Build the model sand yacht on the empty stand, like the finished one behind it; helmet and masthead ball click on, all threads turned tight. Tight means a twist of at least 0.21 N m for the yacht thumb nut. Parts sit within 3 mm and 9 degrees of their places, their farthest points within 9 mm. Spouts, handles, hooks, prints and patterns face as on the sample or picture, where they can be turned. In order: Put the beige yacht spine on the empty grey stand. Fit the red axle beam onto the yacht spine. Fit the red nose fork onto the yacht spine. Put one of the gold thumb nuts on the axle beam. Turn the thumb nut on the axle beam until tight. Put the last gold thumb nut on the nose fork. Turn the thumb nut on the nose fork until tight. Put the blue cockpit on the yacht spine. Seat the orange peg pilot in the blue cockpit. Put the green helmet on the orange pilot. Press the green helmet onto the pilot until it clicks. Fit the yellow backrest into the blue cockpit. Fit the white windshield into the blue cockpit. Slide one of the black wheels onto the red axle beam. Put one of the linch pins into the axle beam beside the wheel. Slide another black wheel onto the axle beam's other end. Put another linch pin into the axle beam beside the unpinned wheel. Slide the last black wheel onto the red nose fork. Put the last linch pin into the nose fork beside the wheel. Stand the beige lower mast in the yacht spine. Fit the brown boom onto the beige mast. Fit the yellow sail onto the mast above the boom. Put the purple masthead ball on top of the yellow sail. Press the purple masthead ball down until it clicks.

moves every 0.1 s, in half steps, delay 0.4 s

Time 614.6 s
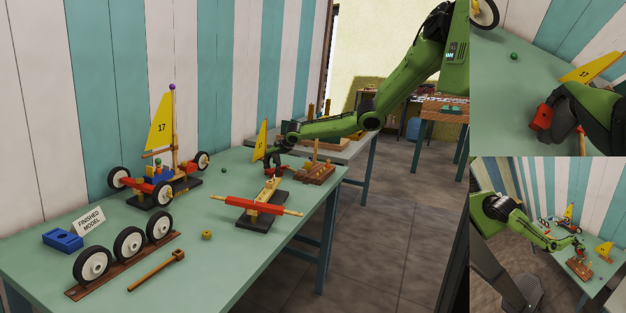C518 R541615571500600500450500587043t515518624i524576625m506576625r490540564e617542520

hold
R500494500r500501497
R499488498
R497478495502500499500
R492468488r500501499
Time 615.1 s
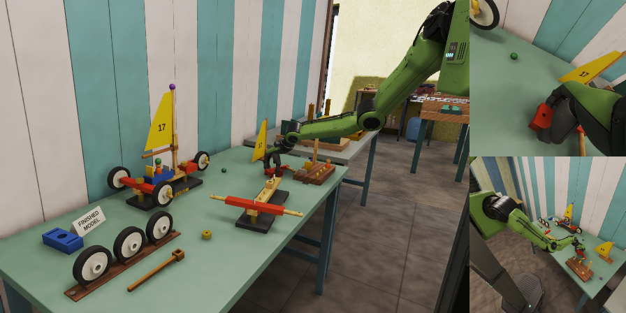C518 R541615571500600500450500587042t515518624i524575625m507575625r490540560e617542520

R480460470501494497500
R470458444499488498500
R463458422498482496500
R460460410497476495500
R459460404497472495500
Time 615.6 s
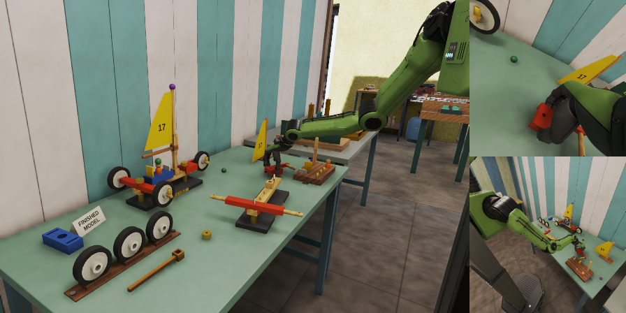C518 R541611570501600501450499587042t515518624i524575625m507575625r490542557e619542520

R461462403496472497500
R467464407497472499500
R471466414497474499500
R477472431497480499500
R483480448497484499500t504532491r500501499
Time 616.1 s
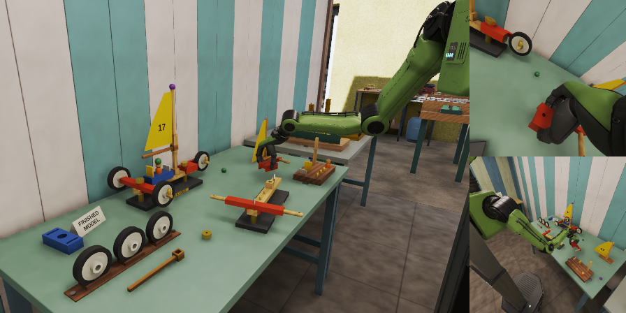C518 R532600551504600500436502576042t515518624i524575625m507575625r490542556e618545514

R490490467500490500500
hold
hold
R500500500
R499498498500500500500
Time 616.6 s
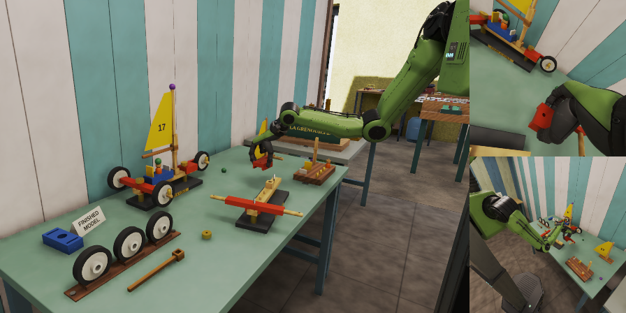C518 R525592531505600500421504562042t515518624i524575625m507575625r490543556e616549506

B498500495
B493500481
R503500501 B487500463
R506498503 B483501451
B484501452
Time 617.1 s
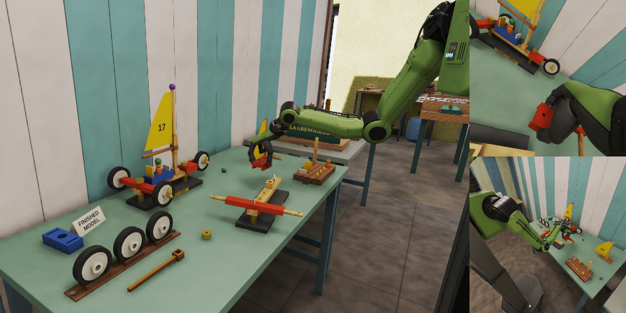C518 R525592529505600500420504560042t516518625i524575625m507575625r490543555e615549505

B488500466
B495500486
R490502497
R494502499
hold
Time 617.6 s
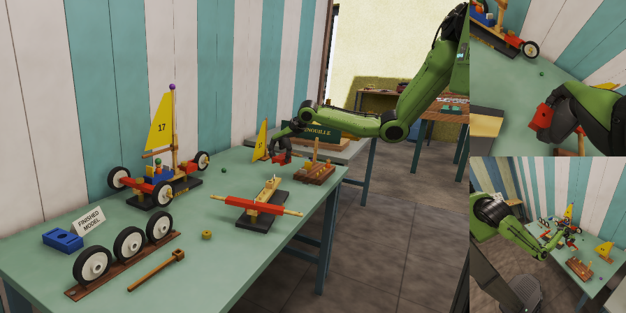C518 R547591545504600499429504571042t516518625i524575625m507575625r490543555e631549508

hold
hold
hold
hold
hold
